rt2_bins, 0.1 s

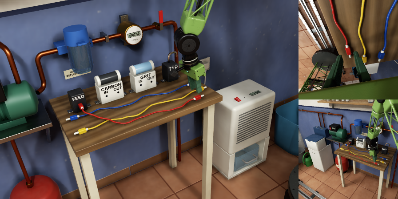R 691 -42 767, -16 -13 -98, 66 -75 0, 31. Base. Camera 655 1082 1407, 18 -84 -51, -98 -17 -8

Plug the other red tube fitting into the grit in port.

0 127 127 122 128 128 128 180 128 128 128
